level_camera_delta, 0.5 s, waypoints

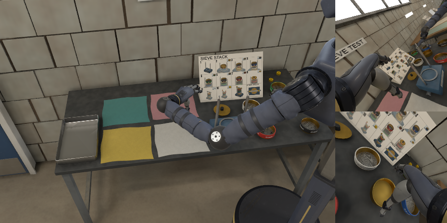R 629 1235 1344, 0 100 0, -29 0 96, 96, tips 13 -24 117, 21 117 118, 4 117 118, -13 116 116, -28 112 97. L 102 993 1119, 38 82 43, -54 58 -61, 96, tips 15 12 123, 21 -106 124, 4 -106 125, -13 -107 122, -28 -104 102. Base. Camera 1324, -2 69 72, 100 3 0

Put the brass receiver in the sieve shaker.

R514542500500499500500t501499499i500501499m500501499r500502499l499504497 L500500500 B500500500
